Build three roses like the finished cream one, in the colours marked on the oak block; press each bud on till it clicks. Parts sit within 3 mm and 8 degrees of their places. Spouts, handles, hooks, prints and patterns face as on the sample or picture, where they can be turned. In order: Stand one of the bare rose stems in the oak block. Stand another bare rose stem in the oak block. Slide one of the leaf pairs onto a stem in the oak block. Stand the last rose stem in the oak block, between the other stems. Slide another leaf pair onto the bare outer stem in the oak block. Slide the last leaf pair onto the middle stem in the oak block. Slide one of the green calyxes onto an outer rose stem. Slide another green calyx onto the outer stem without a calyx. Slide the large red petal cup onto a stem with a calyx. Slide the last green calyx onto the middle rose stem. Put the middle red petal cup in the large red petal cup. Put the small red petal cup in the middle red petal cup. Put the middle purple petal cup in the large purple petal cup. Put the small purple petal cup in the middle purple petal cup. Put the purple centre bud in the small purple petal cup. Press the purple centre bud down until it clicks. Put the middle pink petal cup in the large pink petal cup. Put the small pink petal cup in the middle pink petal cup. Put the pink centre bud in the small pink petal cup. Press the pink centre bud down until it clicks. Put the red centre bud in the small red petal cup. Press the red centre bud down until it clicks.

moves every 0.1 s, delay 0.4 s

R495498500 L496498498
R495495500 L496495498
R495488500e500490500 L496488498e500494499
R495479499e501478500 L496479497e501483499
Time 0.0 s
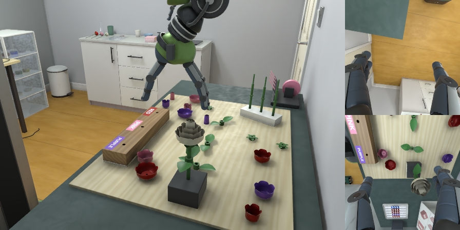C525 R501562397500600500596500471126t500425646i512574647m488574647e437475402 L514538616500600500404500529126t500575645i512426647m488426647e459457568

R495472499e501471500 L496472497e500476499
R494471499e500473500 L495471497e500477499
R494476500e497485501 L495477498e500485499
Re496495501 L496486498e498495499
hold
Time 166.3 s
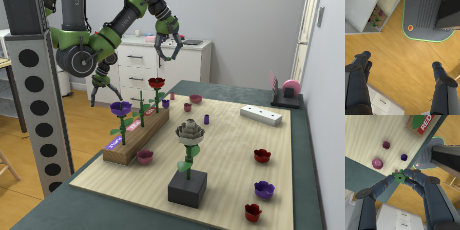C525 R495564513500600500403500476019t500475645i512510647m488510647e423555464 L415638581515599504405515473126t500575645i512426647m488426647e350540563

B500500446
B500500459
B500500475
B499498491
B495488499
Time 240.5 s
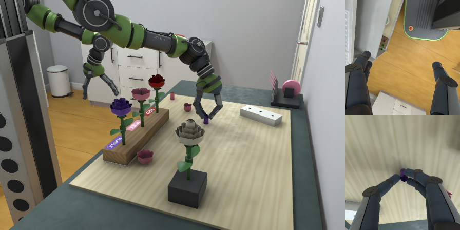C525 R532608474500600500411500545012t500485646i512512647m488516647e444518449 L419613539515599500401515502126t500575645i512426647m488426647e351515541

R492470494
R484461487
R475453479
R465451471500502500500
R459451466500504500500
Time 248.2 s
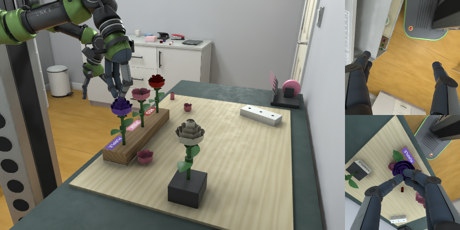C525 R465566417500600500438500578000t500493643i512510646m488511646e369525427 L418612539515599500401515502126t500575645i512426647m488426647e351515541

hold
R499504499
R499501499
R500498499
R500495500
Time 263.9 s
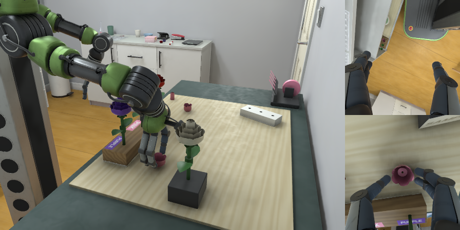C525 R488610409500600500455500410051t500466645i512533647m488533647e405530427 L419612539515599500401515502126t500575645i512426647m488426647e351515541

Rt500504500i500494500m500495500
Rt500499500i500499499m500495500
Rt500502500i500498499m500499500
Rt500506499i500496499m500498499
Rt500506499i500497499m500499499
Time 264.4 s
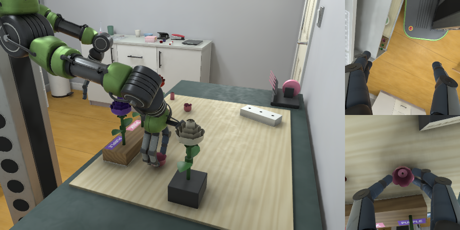C525 R489610409500600500455500410040t500471645i512528647m488527647e406530427 L419612539515599500401515502126t500575645i512426647m488426647e351515541

R500497500t500504499
R499491500
R499482501500498500500
R498471502500495500500m500497500
R497459505500492500500
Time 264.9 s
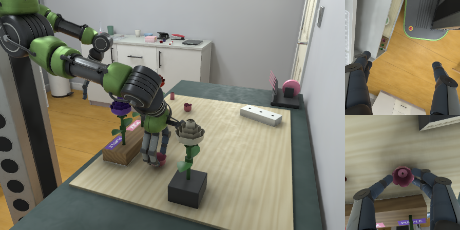C525 R489610409500600500455500410039t500471645i512527647m488527647e406530427 L419612539515599500401515502126t500575645i512426647m488426647e351515541

R495448509500490500500
R492441516500488500500i500496499m500497499
R489438522500487500500t500504499
R486439528500487500500
R483442534500487500500
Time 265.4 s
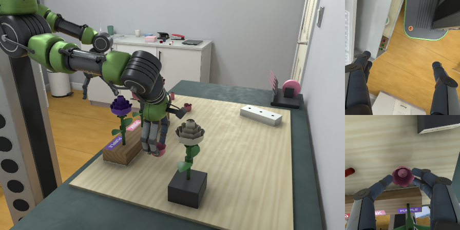C525 R489599409500600500461500408039t500471645i512527646m488527647e404530427 L419612539515599500401515502126t500575645i512426647m488426647e351515541

R480446539500488501500
R478450544501491501500
R476456547501494501500
R475462550
R475471549
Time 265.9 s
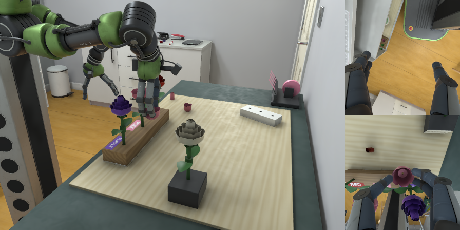C525 R484575420501600499478499403038t500471645i512527646m488527646e399530429 L419612539515599500401515502126t500575645i512426647m488426647e351515541

R477482546
R481494536
R487505524
R493508512
R497507505
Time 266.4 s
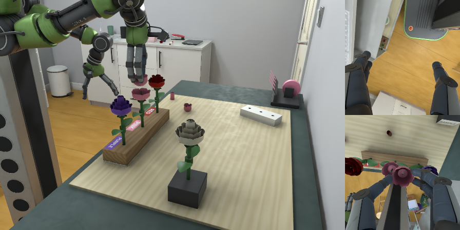C525 R475559439500600499484499401038t500471645i512527646m488527646e392530430 L419612539515599500401515502126t500575645i512426647m488426647e351515541

hold
hold
hold
hold
hold
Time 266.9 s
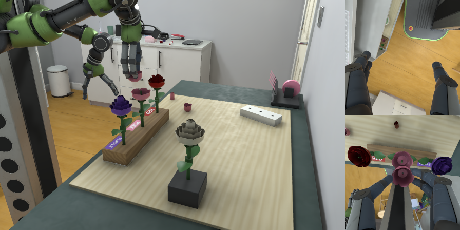C525 R471560447500600500484500401038t500471645i512527646m488527646e386529429 L419612539515599500401515502126t500575645i512426647m488426647e351515541

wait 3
R502503500
R505507499
R510511498
R514513497
R512513497
R507512498
R503510499
R500510500
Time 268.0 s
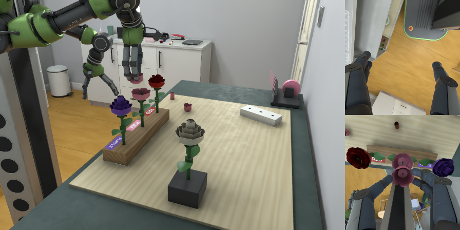C525 R472562447500600500484500401038t500471645i512527646m488527646e387529429 L419612539515599500401515502126t500575645i512426647m488426647e351515541

R500511500
R499512500
R500513500
R500513500
hold
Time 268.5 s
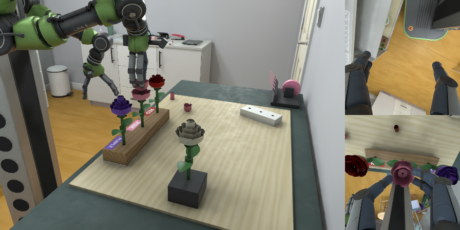C525 R475567446500600500484500401038t500471645i512527646m488527646e389530429 L419612539515599500401515502126t500575645i512426647m488426647e351515541

hold
hold
hold
hold
hold
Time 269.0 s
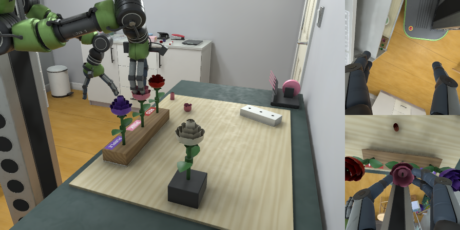C525 R475572446500600500484500401038t500471645i512527646m488527646e388529429 L419612539515599500401515502126t500575645i512426647m488426647e351515541

Rt500503499i500498500
Rt500501500i500499500m500499500
Rt500499500i500501500m500501500
Rt500497500i500502500m500503500
Rt500497500i500503500m500504500
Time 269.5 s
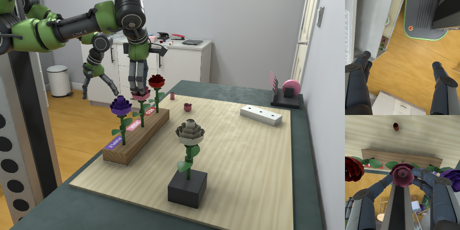C525 R475572446500600500484500401038t500471645i512527646m488527646e388529429 L419612539515599500401515502126t500575645i512426647m488426647e351515541

Ri500503500m500503500
Rm500503500
hold
R500498499
R500493499
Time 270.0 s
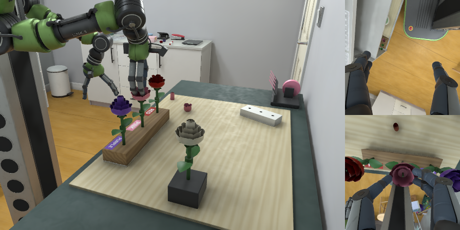C525 R475572446500600500484500401043t500469645i512529647m488529647e388529429 L419612539515599500401515502126t500575645i512426647m488426647e351515541

R502485501t500504500i500496500m500495500
R509477505500502500500t500503500i500497500m500497500
R521474510500503500500t500501500i500499500m500499500
R538482518500503500500t500501500i500499500m500499500
R550495526500503500500t500504499i500496499m500496499
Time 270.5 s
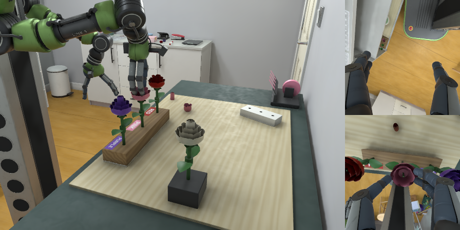C525 R475571446500600500484500401047t500468645i512531647m488532647e388529429 L419612539515599500401515502126t500575645i512426647m488426647e351515541

R556508534500503500500t500501500i500499500m500499500
R556518539t500503500i500497500m500497500
R551525544t500499501i500500501m500500501
R545530548
R538533552t500499500i500501500
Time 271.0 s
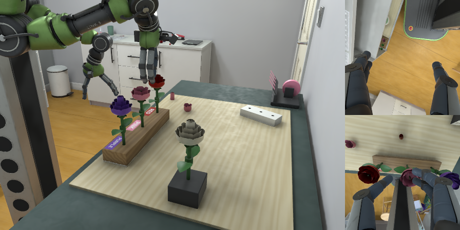C525 R485564451500600500481500402039t500471645i512528646m488528646e399530429 L418612539515599500401515502126t500575645i512426647m488426647e351515541

R531536554501499499500
R524538557501498499500
R519541557
R513542558500498499500
R509542555500498499500
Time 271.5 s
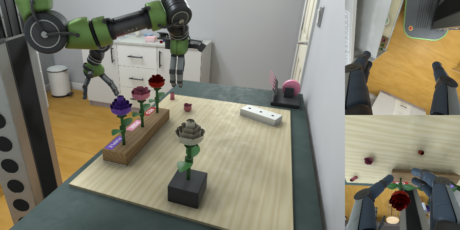C525 R506574469499600499479499402038t500472646i512527647m488527647e420529433 L419613539515599500401515502126t500575645i512426647m488426647e351515541

R505540548
R502536538
R500529525
R499521514
R499512506
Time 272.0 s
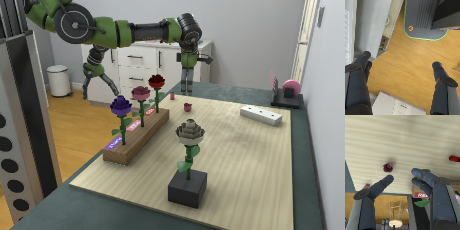C525 R515590492499600499482499402038t500472645i512527647m488527647e433524442 L419613539515599500401515502126t500575645i512426647m488426647e351515541

hold
hold
hold
hold
hold
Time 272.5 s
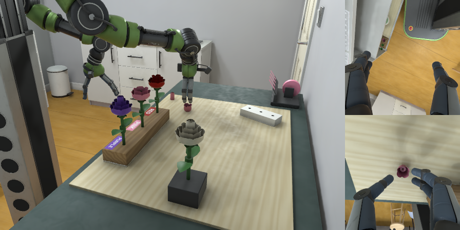C525 R516602503500600499482499402038t500472645i512527647m488527647e440520448 L419613539515599500401515502126t500575645i512426647m488426647e351515541

hold
R499502499
R499506499
R499512500
R499515500
R498514500
R499511500t500504500i500496500m500495499
R499507499i500495500m500494499
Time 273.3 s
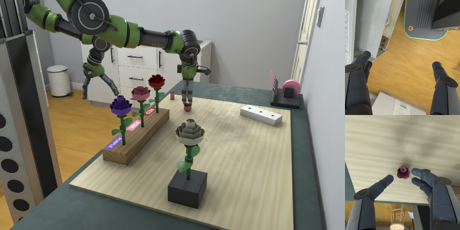C525 R516603503500600500482500402038t500472645i512527647m488527647e440520449 L419613539515599500401515502126t500575645i512426647m488426647e351515541

R499504499t500504500i500495500m500494500
Rt500504500i500495500m500495500
Rt500504500i500495500m500495500
Rt500499500i500495500m500501500
Rt500501500i500499500m500499500
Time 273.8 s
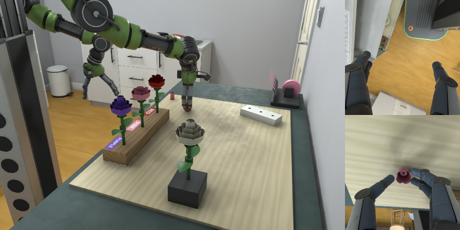C525 R516609503500600500482500402032t500475645i512524647m488524646e442518450 L419613539515599500401515502126t500575645i512426647m488426647e351515541

Rt500505499i500497499m500496499
Ri500499499m500496499
Ri500498499
Rt500504499
Ri500497499
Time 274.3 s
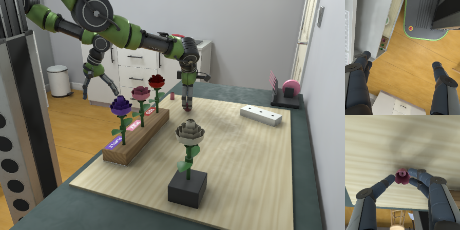C525 R516609503500600500482500402028t500476646i512520647m488521647e443518450 L419613539515599500401515502126t500575645i512426647m488426647e351515541

R499499499
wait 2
R499494499500501500500
R498487499
R498477495500503500500
R497468490500506500500
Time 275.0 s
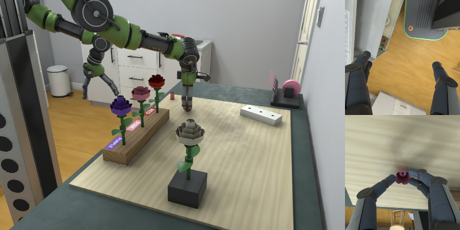C525 R516609503500600500483500402026t500477646i512520647m488521647e443518450 L419613539515599500401515502126t500575645i512426647m488426647e351515541

R497459480500510499500
R495454469500512500500t500505499i500497499m500496499
R493453459500514500500
R491453453500514500500
R487455450500515500500
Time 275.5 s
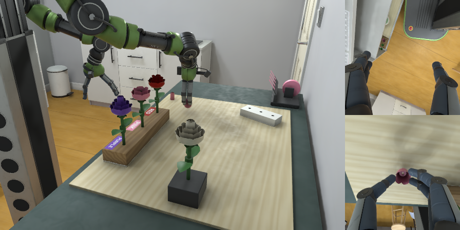C525 R516603502500600500480500402026t500477646i512520647m488521647e439521448 L419613539515599500401515502126t500575645i512426647m488426647e351515541

R484457448500515500500
R479459448500515500500
R475461449499515500500
R469463451499515501500
R463465453499515501500
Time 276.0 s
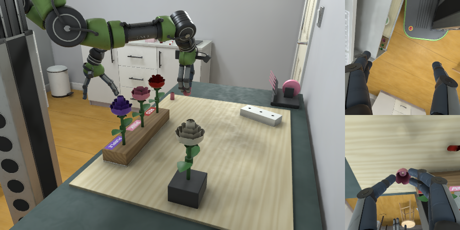C525 R513584486500600500462500408026t500477646i512520647m488521647e426527438 L419613539515599500401515502126t500575645i512426647m488426647e351515541

R457467457500515501500
R453470461500515500500
R449474465500515500500
R447478469499514501500
R450485475499512501500
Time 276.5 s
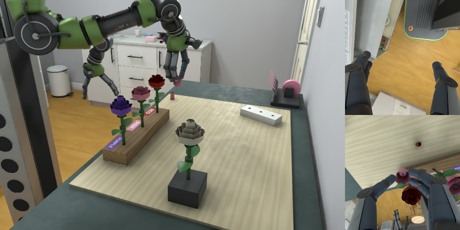C525 R503569466500600500443501418026t500477646i512520647m488521647e410530431 L419613539515599500401515502126t500575645i512426647m488426647e351515541

R457492481499510501500
R468500487500508500500
R480505492500506500500
R490506496
hold
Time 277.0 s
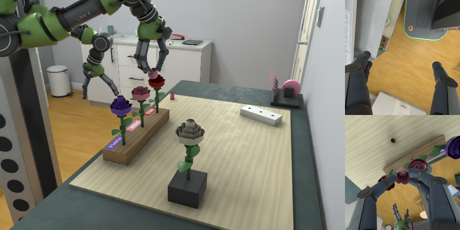C525 R482558452501600500427501431026t500477646i512520647m488521647e389530427 L419612539515599500401515502126t500575645i512426647m488426647e351515541

hold
hold
hold
hold
hold
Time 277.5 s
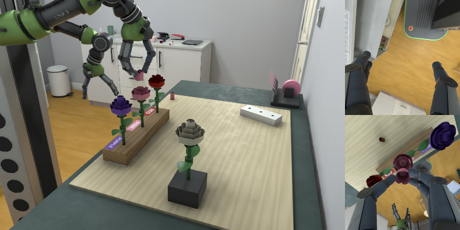C525 R474559449501600500422501437026t500477646i512520647m488521647e378527425 L418612539515599500401515502126t500575645i512426647m488426647e351515541

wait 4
R500500500
hold
R501500500
hold
R500500500
hold
hold
R501504499500499500500
R502508497500498500500
R504513494500496500500
R504515492500496500500
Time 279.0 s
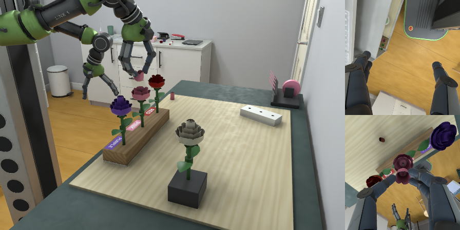C525 R474559449500600500422500437026t500477646i512520647m488521647e378528425 L419612539515599500401515502126t500575645i512426647m488426647e351515541

R504514494500496500500
R502512496
R501510499
R500510500
R499510500
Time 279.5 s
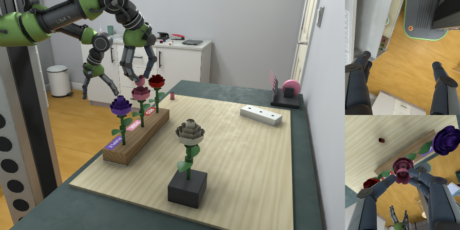C525 R475563447500600500425500434026t500477646i512520647m488521647e378528426 L419612539515599500401515502126t500575645i512426647m488426647e351515541

R499510500
hold
hold
hold
hold
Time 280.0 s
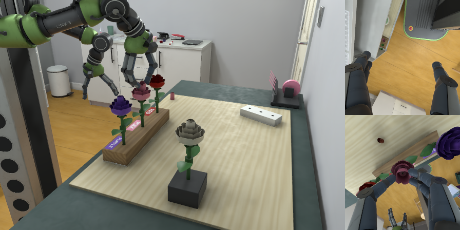C525 R475568446500600500426500433026t500477646i512520647m488521647e378528427 L419612539515599500401515502126t500575645i512426647m488426647e351515541

Rt500504499i500498500m500497499
Rt500501500i500499500m500499500
Rt500499500i500501500m500501500
Rt500498500i500502500m500502500
Rt500497500i500503500m500503500
Rt500497500i500503500m500503500
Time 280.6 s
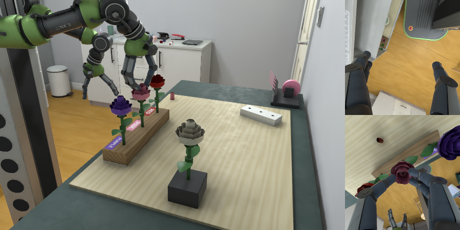C525 R475569446500600500426500433026t500477646i512520647m488521647e378527427 L419612539515599500401515502126t500575645i512426647m488426647e351515541

Ri500503500m500503500
hold
hold
R500494500
R499488501t500505500i500495500m500495500
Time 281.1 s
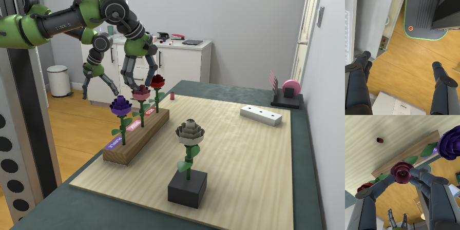C525 R475569446500600500426500433032t500474646i512523647m488524647e378527427 L419612539515599500401515502126t500575645i512426647m488426647e351515541

R498479508500498500500t500504499i500497499m500497499
R497475519500495500500t500506499i500495499m500495499
R495479536500492500500t500502499i500498499m500498499
R493488552500491500500t500504499i500497499m500497499
R493500563500490500500t500501500i500499500m500499500
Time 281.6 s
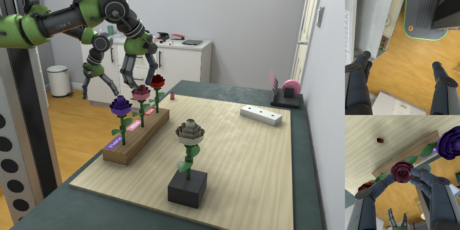C525 R475568446500600500426500433033t500474646i512524647m488525647e378527427 L419612539515599500401515502126t500575645i512426647m488426647e351515541

R495508568500489500500t500503500i500498500m500498500
R498515569500488501500t500499501i500500501m500500501
R502519569501488500500t500502500i500499500m500499500
R506523567501488500500t500498500i500501500m500500501
R511526566501488500500t500499500
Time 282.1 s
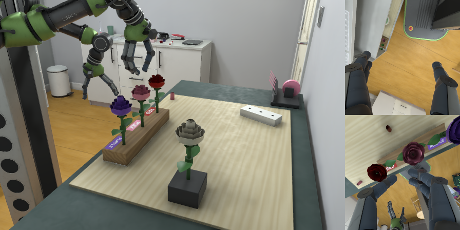C525 R474561461500600500433500426023t500480645i512520646m488520646e383528423 L418612539515599500401515502126t500575645i512426647m488426647e351515541

R515528564501489500500
R519529563501490500500
R523530561501492500500
R526531559
R529533556
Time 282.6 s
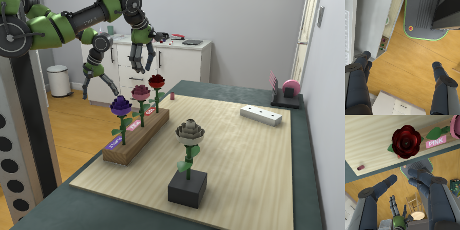C525 R475569489500600499446499416023t500480645i512520646m488520647e397530425 L419612539515599500401515502126t500575645i512426647m488426647e351515541

R532534553
R534535549
R535535546
R531534539
R527531531
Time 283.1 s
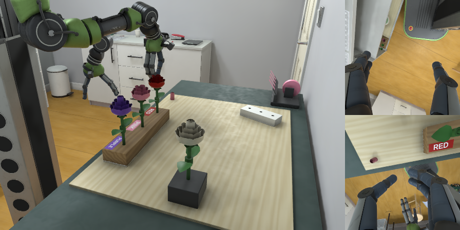C525 R484581514500600499455499411023t500480645i512520646m488520647e413529440 L419613539515599500401515502126t500575645i512426647m488426647e351515541

R519526521
R512520512
R505512505
hold
R500501499
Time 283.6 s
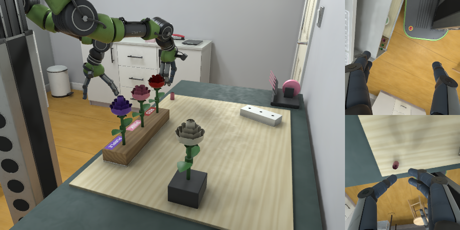C525 R497596533500600499455499411023t500480645i512520646m488520647e430521458 L419613539515599500401515502126t500575645i512426647m488426647e351515541

hold
hold
hold
hold
hold
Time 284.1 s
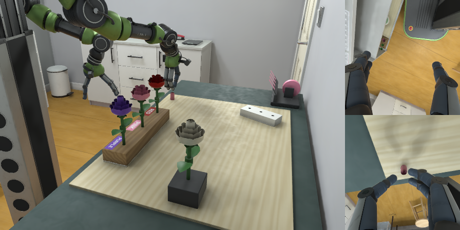C525 R501601536500600500455500411023t500480645i512520646m488520647e435518462 L419613539515599500401515502126t500575645i512426647m488426647e351515541

hold
R499499498
hold
hold
R499499499
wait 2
R499502499
R498506499
R499512499
